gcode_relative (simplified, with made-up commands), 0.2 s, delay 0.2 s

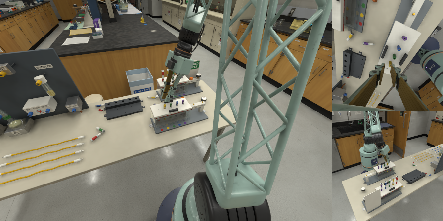R 553 -118 212, -2 38 -92, -100 -9 -2, 23. Base. Camera 50 169 682, 61 -35 -71, -50 -87 0

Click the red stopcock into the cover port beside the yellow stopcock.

G91 G1 X36.3 Y42.2 Z0.9 A-2.5 B-0.6 C3.1 S50.4
